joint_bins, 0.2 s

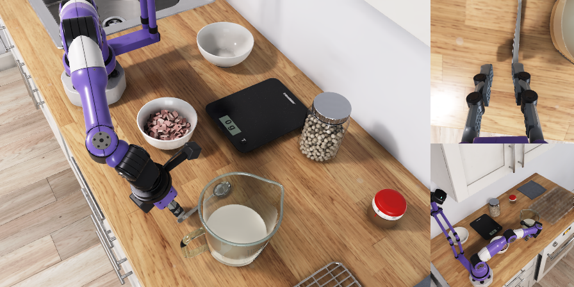R joints 15 58 56 -47 66 106, 418 -9 37, -4 32 -95, 98 20 3, 22. Camera 813 -199 770, -51 37 -78, 53 85 5

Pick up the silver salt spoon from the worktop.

125 137 115 112 121 149 68
